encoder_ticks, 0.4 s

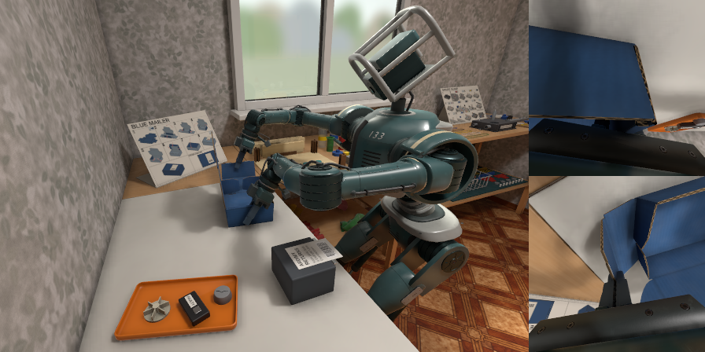R joints 90 65 -82 109 79 -75 41, 517 -290 101, 43 11 -90, -7 99 8, 2. L joints 91 11 -101 99 56 -88 93, 504 7 22, 55 15 -82, -7 99 13, 18. Torso joints 250. Base. Camera 536 751 495, -12 -91 -40, -99 14 -3
3070,2789,1115,3283,2951,1200,2519,2,3087,2176,900,3174,2682,1044,3106,18,250,0,0,2048

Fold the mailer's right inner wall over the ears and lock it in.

3153,2624,1065,3317,2853,1020,2647,1,3082,2174,891,3174,2670,1048,3113,18,251,0,0,2048
